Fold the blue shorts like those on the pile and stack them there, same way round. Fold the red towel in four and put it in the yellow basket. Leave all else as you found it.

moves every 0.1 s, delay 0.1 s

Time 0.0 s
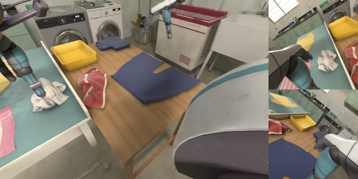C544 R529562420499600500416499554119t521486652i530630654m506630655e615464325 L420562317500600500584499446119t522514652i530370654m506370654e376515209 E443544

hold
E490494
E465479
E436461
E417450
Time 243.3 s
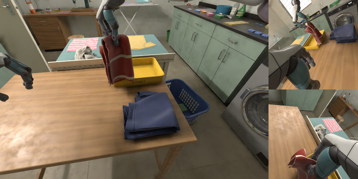C542 R476552384518597483429525566005t525533653i530560654m504559654e588507329 L402570323506600507436509424049t521477653i530407655m505407654e332546203 E490542

R514499510499492500500
R516499511499491499500
R516499512500491499500
R516499511500491500500
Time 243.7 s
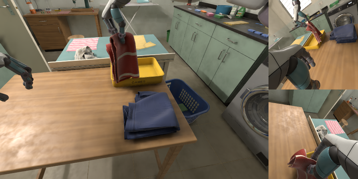C542 R482551388521597485422526557005t526533653i530560654m504558654e591510329 L401570323506600507436509424049t521477653i530407655m505407654e332546203 E490542

R516499511500491500500e507503498
R516499511500491500500
R516499511500491500500
R516500511500491499500
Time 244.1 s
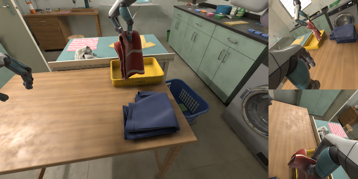C542 R489551393522597488415525546005t526533653i530560654m504558654e593512329 L401570323506600507436509424049t521477653i530407655m505407654e332546203 E490542

R516499512500491499500
R516499511499491499500
R516499511499492500500
R516499511500491500500e501502500
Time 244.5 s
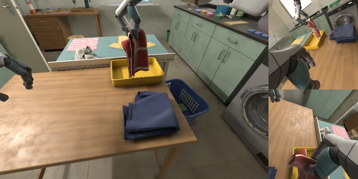C542 R497551398524597491410526534005t527534653i530560654m504558654e594515330 L401570323506600507436509424049t521477653i530407655m505407654e332546203 E490542

R517499512500491499500e501501499
R517499512500491499500e499501500
R516499511500491500500
R516500511500491499500t499538486
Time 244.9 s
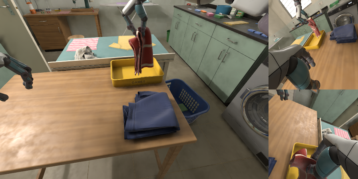C542 R505550404525597494405525520004t527534653i530560654m504558653e595516330 L402570323506600507436509424049t521477653i530407655m505407654e332546204 E490542

R516497511500491499500
R516499511500491499500
R516499511500491500500
R516500511500491500500
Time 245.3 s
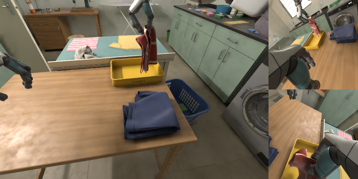C542 R511549409526597498404526509004t528534653i530560654m504558653e594517330 L402569323506600507436509424049t521477653i530407655m505407654e332546203 E490542

R516500511500491499500
R516499511500491499500e493497502
R516498511500491499500e493496501
R516498511500492499500
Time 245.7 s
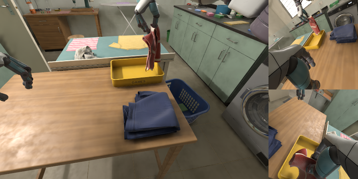C542 R518549414525597501403526496004t528534653i530561654m504557653e592518331 L402570323506600507436509424049t521477653i530407655m505407654e332547203 E490542

R515500510500492499500
R512499509500493500500
R509500507500495500500
R506499504500496499500
